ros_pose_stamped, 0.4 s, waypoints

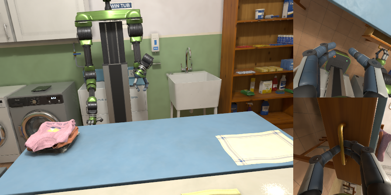R 587 -186 754, 95 0 -32, 32 0 95, 3, tips 0 -11 144, 12 9 146, -12 10 146. L 510 221 1032, 25 0 -97, 32 -94 8, 31, tips 0 25 145, 12 -23 146, -12 -23 147. Base. Camera 2039 145 1458, -95 7 -31, 9 99 -6
right_pose: {position: {x: 0.5871, y: -0.1863, z: 0.7539}, orientation: {x: 0.575, y: 0.572, z: 0.413, w: 0.414}}
right_gripper: {position: 0.0029}
right_thumb: {thumb_x: 0.0000, thumb_y: -0.0105, thumb_z: 0.1440}
right_index: {index_x: 0.0115, index_y: 0.0093, index_z: 0.1461}
right_middle: {middle_x: -0.0115, middle_y: 0.0096, middle_z: 0.1459}
left_pose: {position: {x: 0.5096, y: 0.2206, z: 1.0319}, orientation: {x: 0.978, y: 0.167, z: 0.124, w: 0.021}}
left_gripper: {position: 0.0310}
left_thumb: {thumb_x: 0.0000, thumb_y: 0.0248, thumb_z: 0.1449}
left_index: {index_x: 0.0115, index_y: -0.0234, index_z: 0.1465}
left_middle: {middle_x: -0.0115, middle_y: -0.0233, middle_z: 0.1468}
base: {forward: 0.0000, left: 0.0000, turn_left: 0.000}

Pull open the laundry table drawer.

right_pose: {position: {x: 0.5728, y: -0.1864, z: 0.7551}, orientation: {x: 0.575, y: 0.572, z: 0.413, w: 0.414}}
right_gripper: {position: 0.0000}
right_thumb: {thumb_x: 0.0000, thumb_y: 0.0131, thumb_z: 0.1308}
right_index: {index_x: 0.0115, index_y: -0.0108, index_z: 0.1363}
right_middle: {middle_x: -0.0115, middle_y: -0.0087, middle_z: 0.1366}
left_pose: {position: {x: 0.5091, y: 0.2207, z: 1.0322}, orientation: {x: 0.978, y: 0.168, z: 0.121, w: 0.027}}
left_thumb: {thumb_x: 0.0000, thumb_y: 0.0253, thumb_z: 0.1449}
left_index: {index_x: 0.0115, index_y: -0.0232, index_z: 0.1467}
left_middle: {middle_x: -0.0115, middle_y: -0.0240, middle_z: 0.1469}
base: {forward: -0.0001, left: 0.0001, turn_left: 0.000}
